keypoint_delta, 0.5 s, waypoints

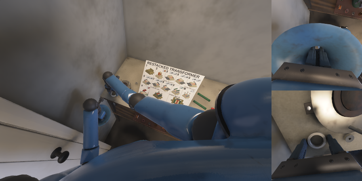R -198 784 477, -1 100 0, 92 1 -38, 67. L -249 745 240, 0 100 0, 92 0 -40, 13. Base. Head -17 57. Camera 798, 0 84 54, 100 0 0

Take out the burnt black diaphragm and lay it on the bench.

R508405504501501501501499501 L500500500505499498496499502 B500500500
